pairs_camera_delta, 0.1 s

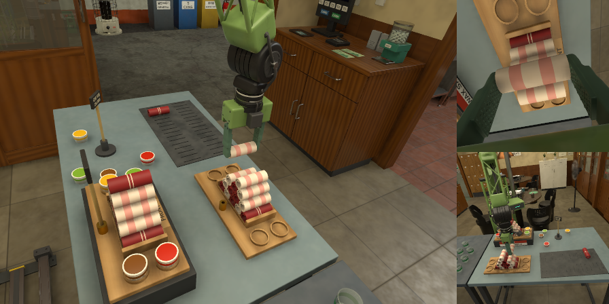R 34 -7 751, -9 80 60, 88 -22 43, 77. Base. Camera 595, 9 -80 -60

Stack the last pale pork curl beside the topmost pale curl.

position x=+13 y=+20 z=-19 grip=-2 | base forward=+0 left=+0 turn_left=+0.0
